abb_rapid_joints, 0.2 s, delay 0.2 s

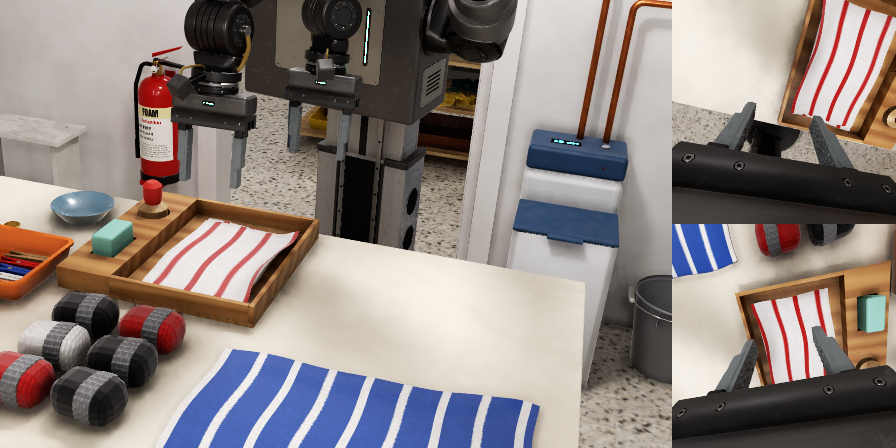R joints 116 -6 -110 80 -69 20 -15, 560 34 191, 17 4 -99, 21 -98 0, 66. L joints 129 11 -109 139 -61 11 47, 373 110 191, 17 3 -98, 21 -98 1, 66. Torso joints 752. Base. Camera 1501 671 658, -82 -38 -43, -44 89 6
T_ROB_R: MoveAbsJ [116.2,-6.0,-110.3,80.3,-68.7,19.9,-14.6], vmax, fine, tool0;
T_ROB_R: g_MoveTo 65.8;
T_ROB_L: MoveAbsJ [129.5,11.1,-108.9,138.6,-61.5,11.1,47.0], vmax, fine, tool0;
T_ROB_L: g_MoveTo 65.8;
Set_torso [752.1];
Set_base [0.0,0.0,0.0];

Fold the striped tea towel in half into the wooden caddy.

Stop;
